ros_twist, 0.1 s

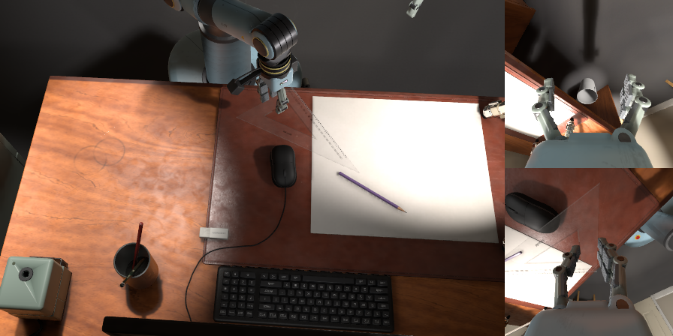R 450 -210 836, 1 3 -100, -99 17 0, 32. L 500 241 870, 0 0 -100, 0 100 0, 104. Camera 909 -666 1850, -33 28 -90, 66 75 -1

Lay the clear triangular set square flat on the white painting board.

right_twist: {linear: {x: 0.172, y: 0.130, z: -0.017}, angular: {x: -0.04, y: 0.03, z: 0.62}}
right_gripper: {position: 0.000}
left_twist: {linear: {x: 0.000, y: 0.000, z: 0.000}, angular: {x: 0.00, y: 0.00, z: 0.00}}
left_gripper: {position: 0.104}
